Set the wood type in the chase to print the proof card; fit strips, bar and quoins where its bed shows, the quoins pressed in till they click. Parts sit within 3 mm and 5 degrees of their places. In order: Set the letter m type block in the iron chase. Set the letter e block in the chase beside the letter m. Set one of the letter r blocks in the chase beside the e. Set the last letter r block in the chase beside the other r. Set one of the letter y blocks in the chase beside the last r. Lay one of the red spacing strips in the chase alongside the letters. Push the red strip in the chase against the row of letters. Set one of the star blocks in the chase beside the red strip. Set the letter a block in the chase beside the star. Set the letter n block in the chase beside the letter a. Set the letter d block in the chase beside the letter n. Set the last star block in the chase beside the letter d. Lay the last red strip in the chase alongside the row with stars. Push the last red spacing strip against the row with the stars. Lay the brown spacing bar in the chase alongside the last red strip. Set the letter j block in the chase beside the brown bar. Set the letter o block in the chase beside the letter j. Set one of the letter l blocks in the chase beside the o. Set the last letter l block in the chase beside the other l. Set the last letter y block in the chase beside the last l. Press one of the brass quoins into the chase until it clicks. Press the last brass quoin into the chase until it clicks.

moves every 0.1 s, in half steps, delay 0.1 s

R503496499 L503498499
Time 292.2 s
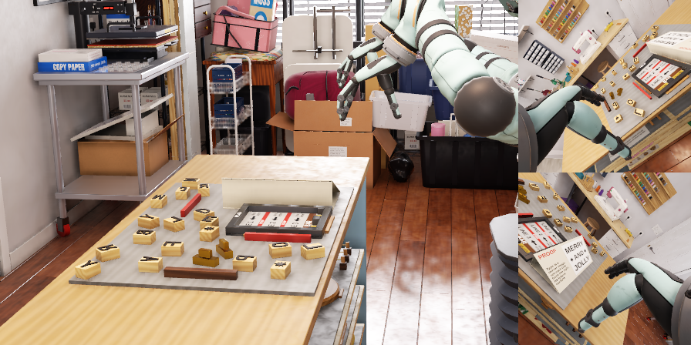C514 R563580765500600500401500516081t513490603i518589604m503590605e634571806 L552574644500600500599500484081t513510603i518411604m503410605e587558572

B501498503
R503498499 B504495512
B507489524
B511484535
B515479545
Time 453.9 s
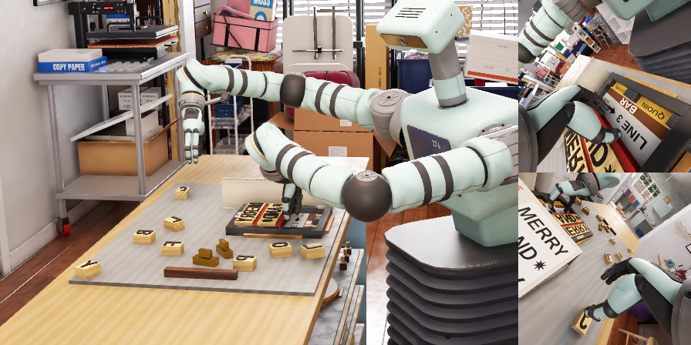C514 R462619758501600500487500401054t513506605i518572606m504572605e526590813 L516638702500600500464500407034t513483604i517437605m504436605e550606624

L483472457500448500500t500499500
L473490442500430500500t500496500i500502500
L467496431500412500500t500501500i501500500m500501500
L463498423500400500500m500501500
L461496418499396502500
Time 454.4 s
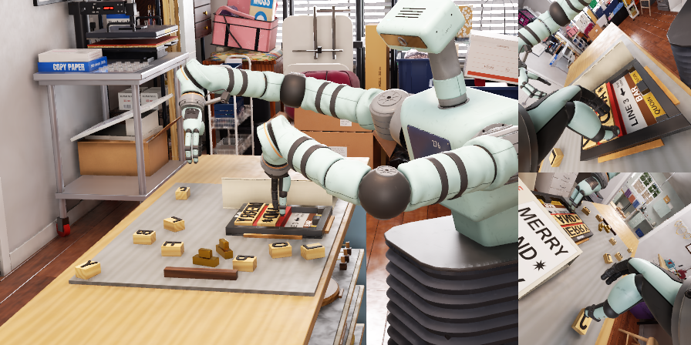C514 R462619758501600500487500401054t513506605i518572606m504572605e526590813 L508633688500600500528500404030t513481605i518439605m504438605e559601607

L461496418500396500500
L458498419500394500500
L457496417500392500500
L459496418499392502500
L459498418497392501500
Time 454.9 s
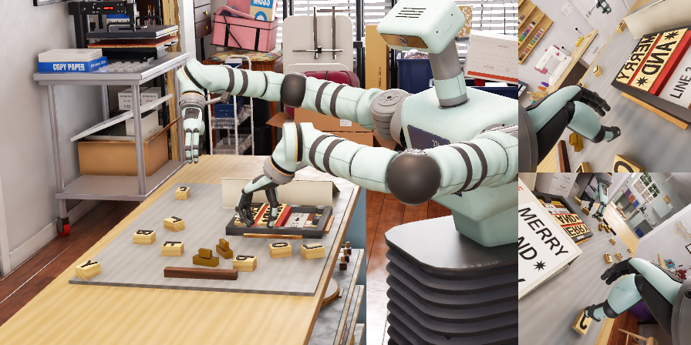C514 R462619758501600500487500401054t513506605i518572606m504572605e526590813 L497633665501600501596500473031t513482605i518439605m504439605e566589600

L459496418498392499500
L458496419498392499500
L458496419497394501500
L460498420497398501500
L466498429498406499500
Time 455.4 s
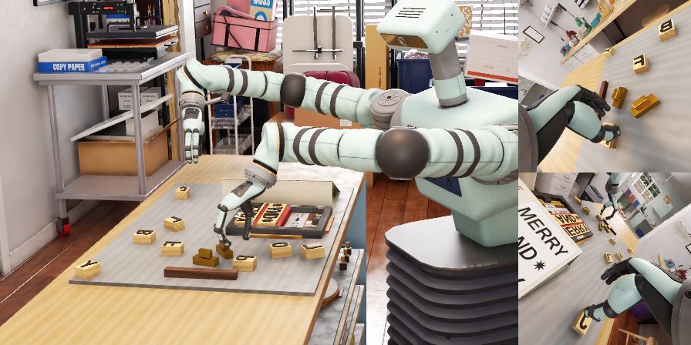C514 R462619758500600500487500401054t513506605i518572606m504572605e526590813 L485633642500600501574499567031t513482605i518439605m504439605e559582610

L472498440498418499500
L479502455498440499500
L486510469498458499500
L496516483498476499500
L501518492498490499500
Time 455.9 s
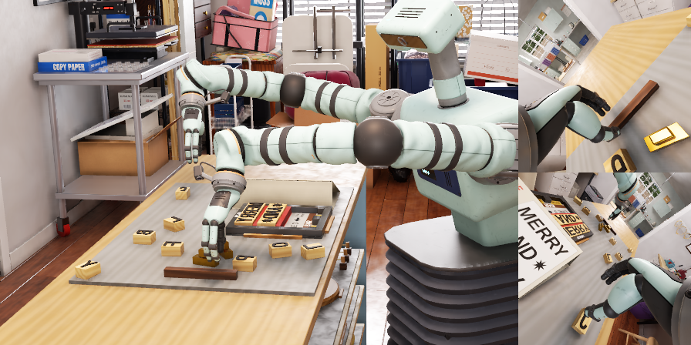C514 R462619758500600500487500401054t513506605i518572606m504572605e526590813 L478635629500600501523499597031t513482605i518439605m504439605e552583621

L501512496
hold
L504498500500500500500
hold
L504500500t500497500i499502500m500502500
L503510499t500495500i499505500m500505500
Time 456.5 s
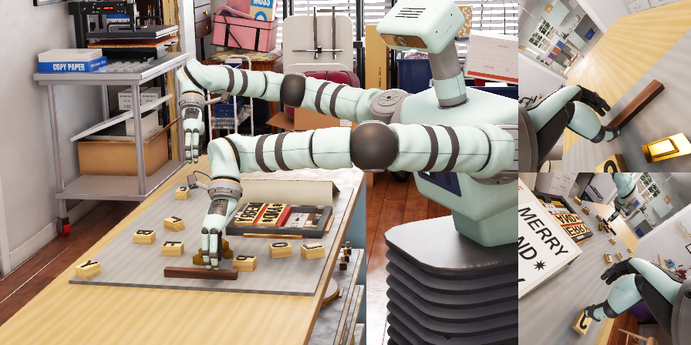C514 R462619758500600500487500401054t513506605i518572606m504572605e526590813 L477638628500600500521500598031t513482605i518439605m504439605e551584622

L502520501t500495500
L502518501t500495500i500505500m500505500
L503510499t500496500i500505500m500505500
L503504497t500496500i500505500m500505500
Lt500496500i500505500m500505500
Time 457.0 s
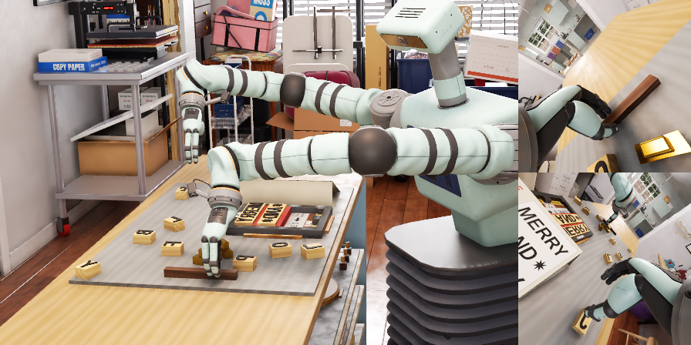C514 R462619758501600500487500401054t513506605i518572606m504572605e526590813 L477643629501600500521500598017t513475605i517446605m504446605e551587622

Lt500496500i500505500m500505500
Lt500498500i500501500m500501500
Lt500493498i500504499m500501499
Lt501487495i500507497m500502498
Lt501486495i500508497m500504498
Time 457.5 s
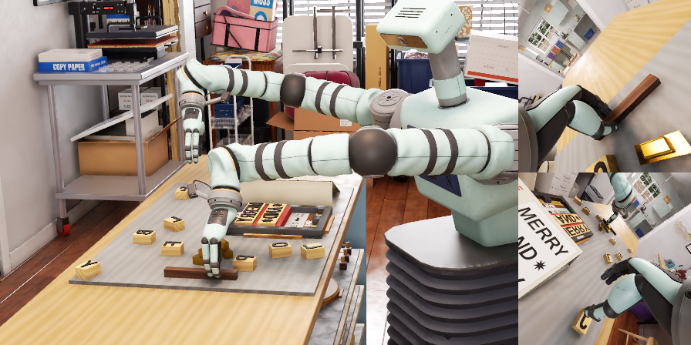C514 R462619758501600500487500401054t513506605i518572606m504572605e526590813 L477643628501600500521500598012t513473605i518449606m504448605e551587622

L504494500t501486496i500509497m500506498
L506482502
L509466505499504502500
L519452522499516502500i499509497
L535446544500530500500
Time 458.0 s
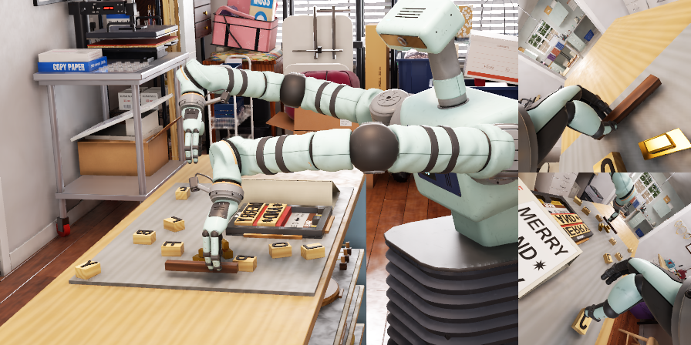C514 R462619758501600500487500401054t513506605i518572606m504572605e526590813 L479637631500600499526501597011t513473605i518449605m504449605e553582620

L556462571501550498500
L573482595501566498500
L581492607499576497500
L585496612500580496500
L586498615500580496500
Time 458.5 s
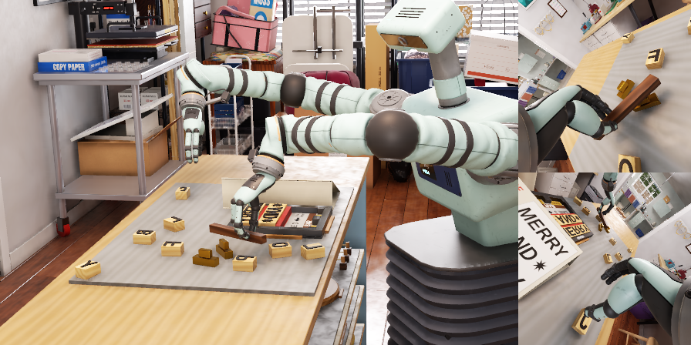C514 R462619758501600500487500401054t513506605i518572606m504572605e526590813 L497632656500600498577501564011t513473605i518449605m504449605e559577612

L585498617499580497500e495524496
L586498615499580497500e490526505
L583500612499580497500e484526513
L576502598499570497500e481526521
L563506580501556498500
